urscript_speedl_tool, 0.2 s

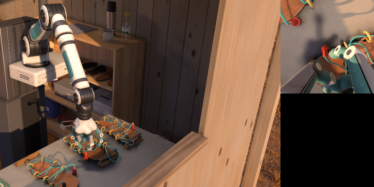R -191 883 1282, 0 100 1, 52 -1 85, 63, tips 0 25 109, 19 -6 147, 16 22 108, -39 53 147, -20 -6 146. Base. Camera 975, 3 43 90, 100 -7 0

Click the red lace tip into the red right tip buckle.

speedl(in_tool([0.001, 0.000, -0.135, 0.00, 0.00, 0.00]), a=5)
rq_move(155)
set_thumb([0.000, 0.000, 0.000])
set_index([0.000, 0.000, 0.000])
set_middle([0.000, 0.000, 0.000])
set_ring([0.000, 0.000, 0.000])
set_little([0.000, 0.000, 0.000])
set_base([0.000, 0.000, 0.00])
